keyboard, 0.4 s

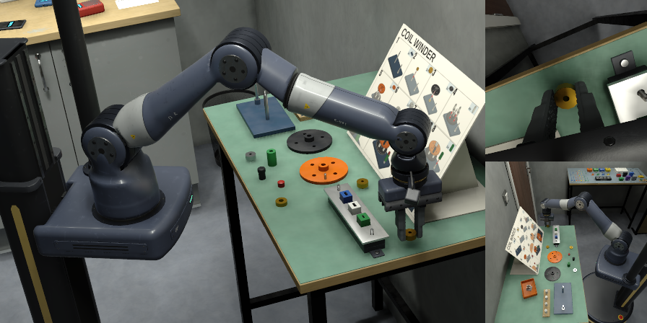R 232 937 1275, 0 100 0, -98 0 -17, 23. Base. Camera 968, -5 50 86, 99 10 0

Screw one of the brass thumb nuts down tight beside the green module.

> a11 r37 q6 x23
